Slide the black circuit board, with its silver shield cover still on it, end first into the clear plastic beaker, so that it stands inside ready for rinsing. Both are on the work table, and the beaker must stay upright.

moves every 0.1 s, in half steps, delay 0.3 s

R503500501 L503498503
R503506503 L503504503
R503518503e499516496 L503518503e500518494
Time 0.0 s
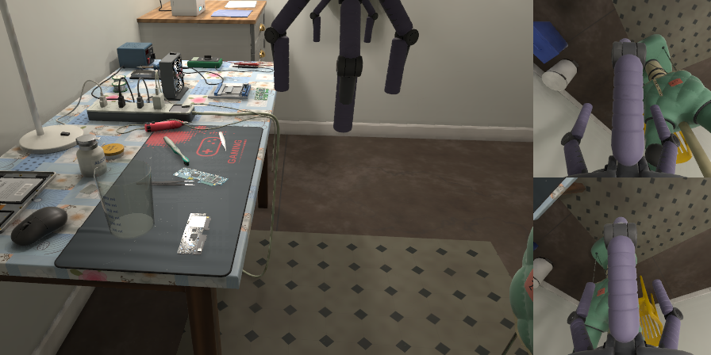C530 R537550466500600500509500600102e618468445 L515533340500600500509500600102e593466304

R501538504e499534496 L503536501e500536494
R501554502e499548496 L503554501e500550494
R501558502e499550498 L501556502e500552494
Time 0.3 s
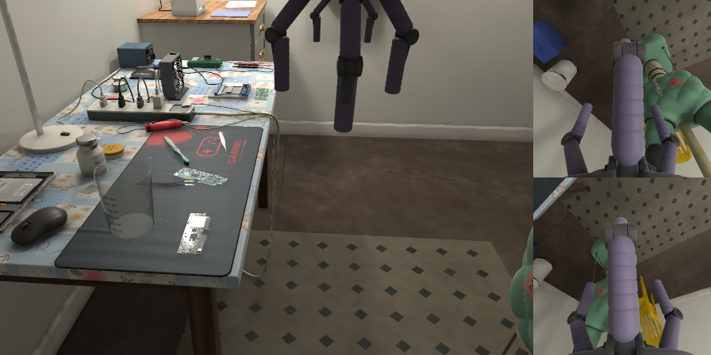C530 R537551466500600500509500600102e618468445 L515534340500600500509500600102e593467304

R503556501e499550498 L501556502e500552494
R503554503e501552497 L501552504e500554494
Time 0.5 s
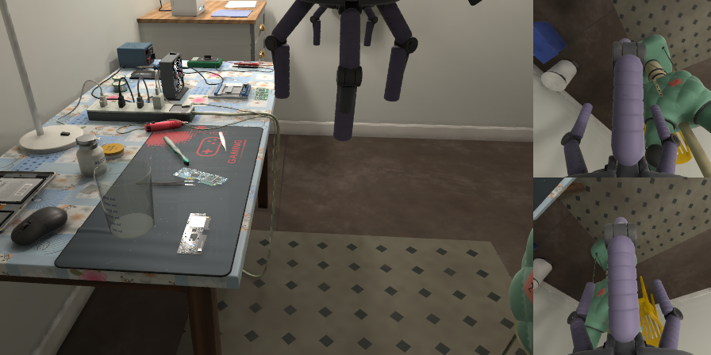C530 R537555466500600500509500600102e618473445 L515538340500600500509500600102e593471304

R503544503e502552495 L503542503e502554495
Re502536495 L503524503e502538495
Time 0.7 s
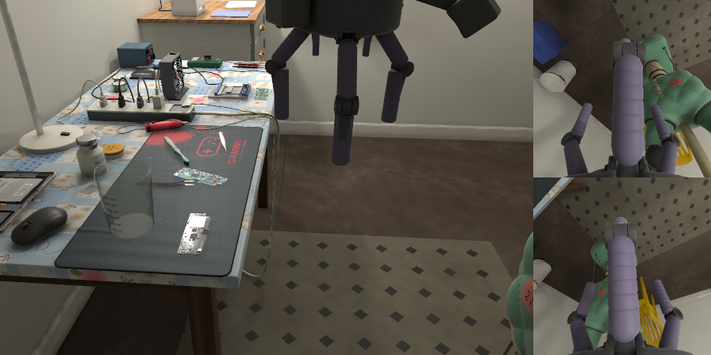C530 R537560466500600500509500600102e618477445 L515543340500600500509500600102e593475304

hold
hold
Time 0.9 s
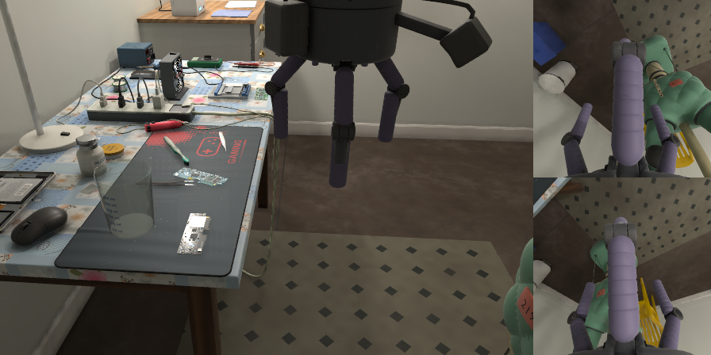C530 R537565466500600500509500600102e618482445 L515547340500600500509500600102e593480304

hold
hold
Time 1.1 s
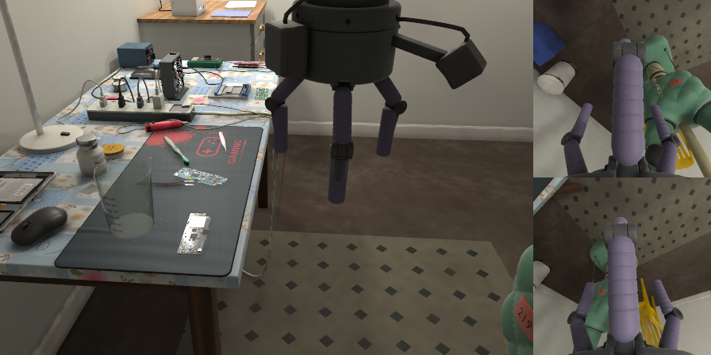C530 R537567466500600500509500600102e619484445 L515550340500600500509500600102e594483304

R503502501 L503500501
R500502500500500500465
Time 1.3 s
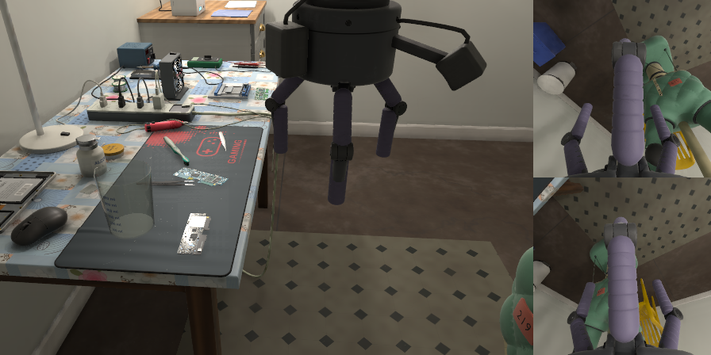C530 R537566466500600500509500600102e619484445 L515549340500600500509500600102e593482304

R491508493
R479514482
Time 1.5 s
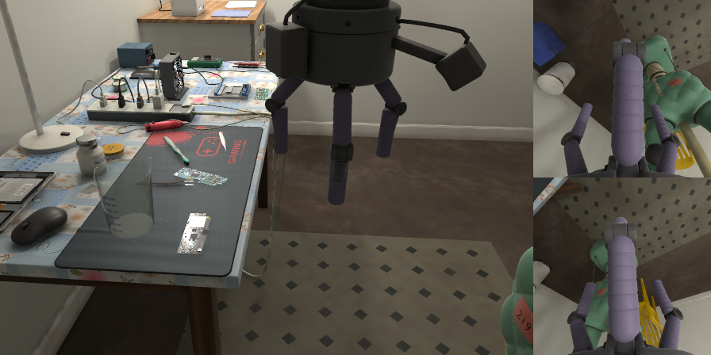C530 R537567466500600500509500600102e618484445 L515550340500600500509500600102e593482304

R453528460498498501500
R429540441
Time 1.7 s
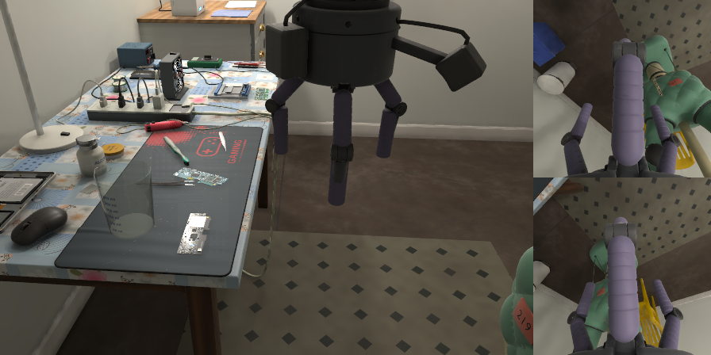C530 R536567466500600500509500600101e618484445 L515550340500600500509500600102e593482304

R411552424
R401554417498498501500
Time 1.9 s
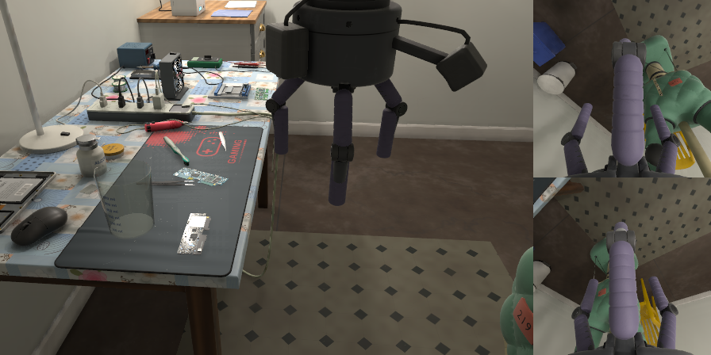C530 R533569463500600500509500600074e615485445 L515550340500600500509500600102e593482304

R401556415
R398556414496498501500
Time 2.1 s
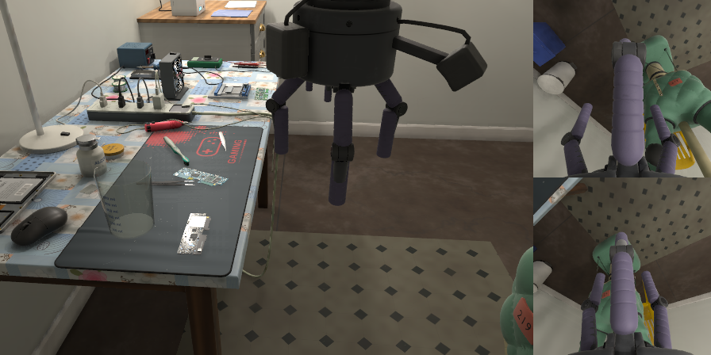C530 R526573457500600500508500600067e608488444 L515550340500600500509500600102e593482304

R398556414
R398556414
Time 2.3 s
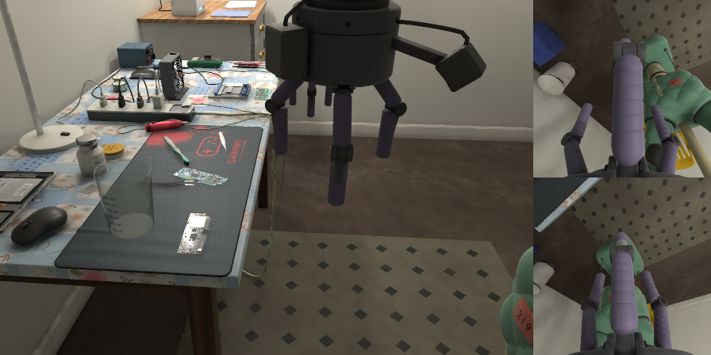C530 R517578449501600499507501600067e600491442 L515550340500600500509500600102e593482304

R398558414497498503500
R401560415
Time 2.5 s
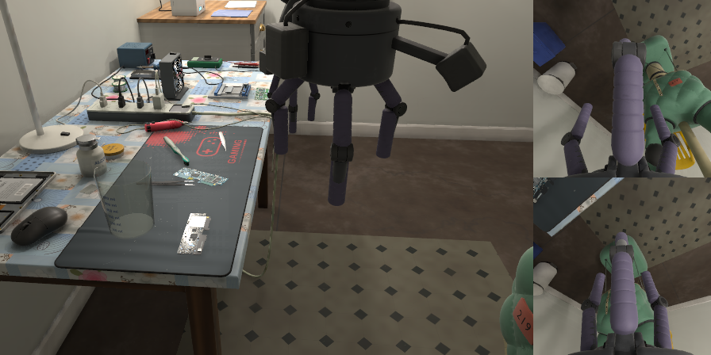C530 R508583441501600498507502600067e591496440 L515550340500600500509500600102e594482304

R401564417
R401566417
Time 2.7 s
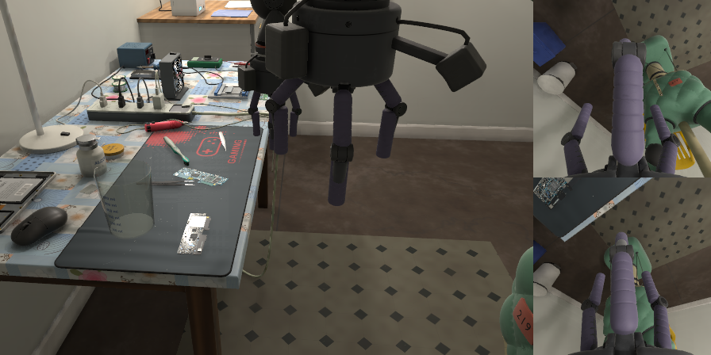C530 R499588434501600498507502600067e582502436 L515550340500600500509500600102e594482304

R404572418499498503500
R405576422497498503500
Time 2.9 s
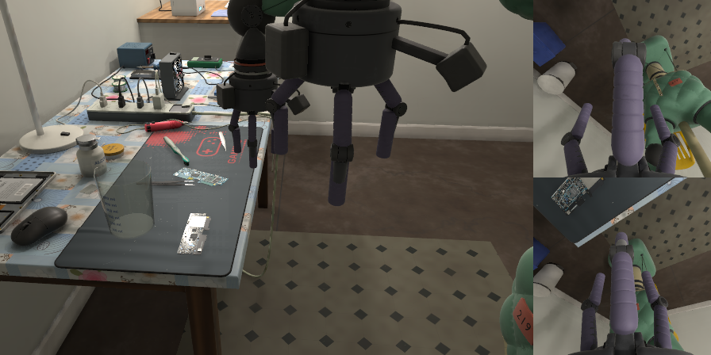C530 R490593426501600497506503600067e574508432 L515550340500600500509500600102e594482304

R414582427
R421586435
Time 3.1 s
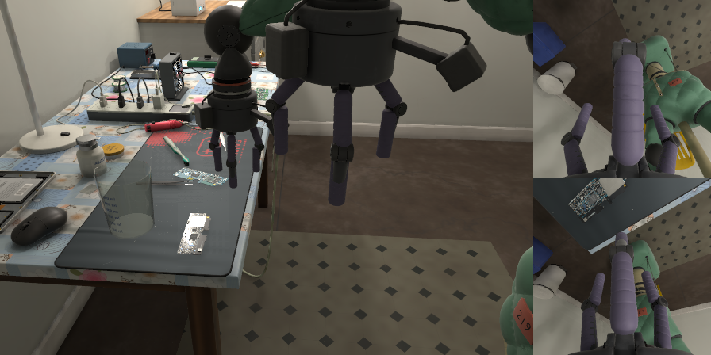C530 R481599419501600497506503600067e566517426 L515550340500600500509500600102e594482304

R438590446
R454590461
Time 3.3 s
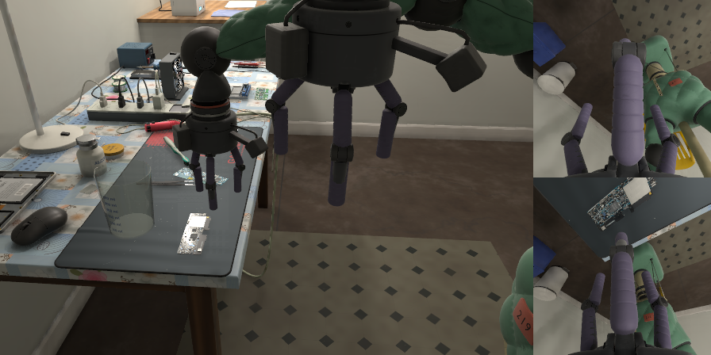C530 R473606412501600496505504600067e559527421 L515550340500600500509500600102e594482304

R473576478
R486556490
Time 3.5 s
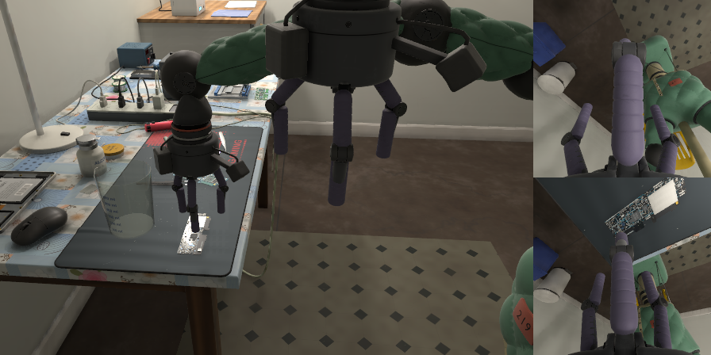C530 R467614407500600496505504600067e554539415 L515550340500600500509500600102e594482304

R496530499
hold
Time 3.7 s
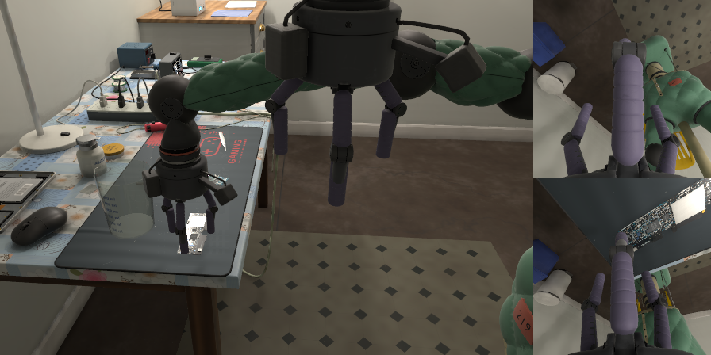C530 R464621404500600496505504600067e551549411 L515550340500600500509500600102e594482304

hold
hold
